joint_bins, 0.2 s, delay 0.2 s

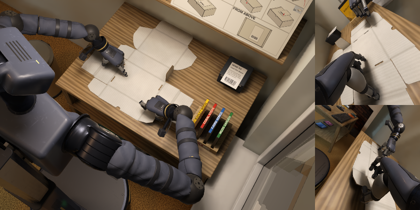R joints 19 57 -48 101 102 -49 -74, 394 -196 817, 3 20 -98, 10 97 20, 32, tips 16 14 108, 16 79 108, 6 43 74, -10 40 66, -21 39 59. L joints 59 32 -91 79 97 -39 -53, 500 61 792, 1 -1 -100, -8 100 -1, 72, tips 15 13 123, 15 -105 124, 6 -44 74, -10 -40 66, -21 -39 60. Torso joints 760. Base. Camera -124 -498 2228, 37 19 -91, 52 -85 3

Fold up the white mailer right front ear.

130 124 127 135 125 132 139 72 128 128 128 128 128 128 128 128 128 128 128 128 128 128 128 128 128 128 129 127 128 129 151 128 128 128 128 128 128 128 128 128 128 128 128 128 128 128 128 128 128 128
